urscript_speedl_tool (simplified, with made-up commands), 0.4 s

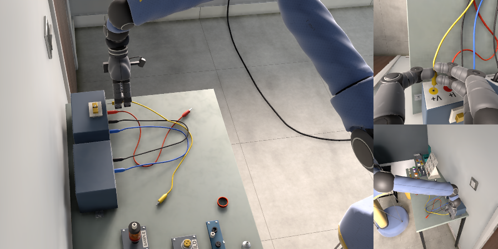R -143 1210 1069, 4 96 -29, 21 -29 -93, 0, tips 0 -14 159, 15 5 160, -15 11 160. Base. Camera 1248, 5 77 63, 100 -6 0

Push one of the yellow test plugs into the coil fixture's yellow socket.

speedl(in_tool([-0.025, 0.000, 0.002, 0.00, -0.01, 0.00]), a=5)
rq_move(255)
set_thumb([0.000, 0.000, 0.000])
set_index([0.000, 0.000, 0.000])
set_middle([0.000, 0.000, 0.000])
set_base([0.000, 0.000, 0.000])
